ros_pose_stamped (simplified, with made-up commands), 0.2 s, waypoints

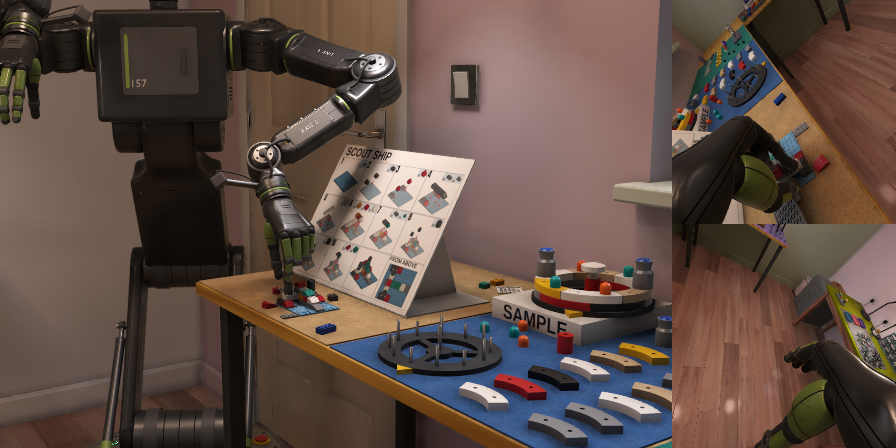R 493 -166 351, 0 0 -100, 100 0 0, 96, tips 15 -12 123, 21 106 124, 4 106 125, -13 107 122, -28 104 102. L 457 270 56, 2 0 -100, -88 -47 -2, 8, tips 15 -29 124, 15 -62 126, 6 -43 74, -10 -40 66, -22 -39 59. Base. Camera 1983 329 416, -98 2 -17, 3 100 -1
right_pose: {position: {x: 0.4932, y: -0.1664, z: 0.3514}, orientation: {x: -0.707, y: -0.707, z: 0.000, w: 0.002}}
right_gripper: {position: 0.0960}
right_thumb: {thumb_x: 0.0150, thumb_y: -0.0120, thumb_z: 0.1231}
right_index: {index_x: 0.0211, index_y: 0.1056, index_z: 0.1242}
right_middle: {middle_x: 0.0039, middle_y: 0.1063, middle_z: 0.1253}
right_ring: {ring_x: -0.0125, ring_y: 0.1067, ring_z: 0.1216}
right_little: {little_x: -0.0282, little_y: 0.1044, little_z: 0.1022}
left_pose: {position: {x: 0.4574, y: 0.2698, z: 0.0563}, orientation: {x: -0.857, y: 0.514, z: -0.007, w: 0.005}}
left_gripper: {position: 0.0085}
left_thumb: {thumb_x: 0.0152, thumb_y: -0.0292, thumb_z: 0.1241}
left_index: {index_x: 0.0154, index_y: -0.0621, index_z: 0.1256}
left_middle: {middle_x: 0.0061, middle_y: -0.0432, middle_z: 0.0743}
left_ring: {ring_x: -0.0101, ring_y: -0.0400, ring_z: 0.0657}
left_little: {little_x: -0.0218, little_y: -0.0391, little_z: 0.0592}
base: {forward: 0.0000, left: 0.0000, turn_left: 0.000}

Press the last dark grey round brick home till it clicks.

right_pose: {position: {x: 0.4935, y: -0.1651, z: 0.3520}, orientation: {x: -0.707, y: -0.707, z: 0.000, w: 0.001}}
left_pose: {position: {x: 0.4573, y: 0.2698, z: 0.0622}, orientation: {x: -0.858, y: 0.514, z: -0.001, w: 0.001}}
left_gripper: {position: 0.0104}
left_thumb: {thumb_x: 0.0153, thumb_y: -0.0294, thumb_z: 0.1250}
left_index: {index_x: 0.0143, index_y: -0.0672, index_z: 0.1270}
left_middle: {middle_x: 0.0057, middle_y: -0.0436, middle_z: 0.0737}
left_ring: {ring_x: -0.0101, ring_y: -0.0405, ring_z: 0.0655}
left_little: {little_x: -0.0216, little_y: -0.0391, little_z: 0.0592}
